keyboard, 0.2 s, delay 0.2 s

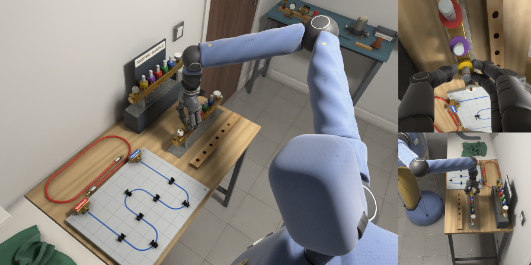R 38 988 925, 0 100 -4, 62 -3 -78, 23, tips 0 -24 175, 15 23 177, -15 21 177. Camera 1118, 7 75 66, 100 -9 0

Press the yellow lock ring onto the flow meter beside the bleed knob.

> r2 x15
